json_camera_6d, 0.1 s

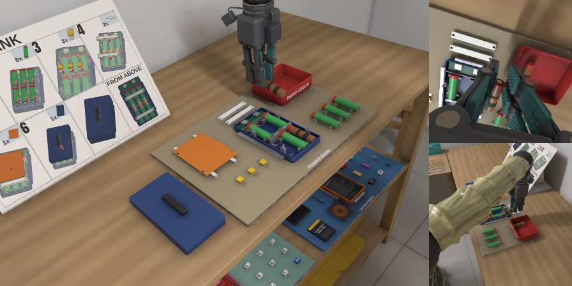R 103 -156 894, 9 77 63, 72 -49 49, 17. Camera 556, -9 -76 -64
{"arm": {"position": [0.103, -0.156, 0.894], "rotation": [-0.683, -0.414, 0.602, 0.725, -0.489, 0.485], "gripper": 0.017}}

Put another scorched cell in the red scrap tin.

{"arm": {"position": [0.115, -0.188, 0.930], "rotation": [-0.684, -0.417, 0.599, 0.724, -0.493, 0.483], "gripper": 0.009}}
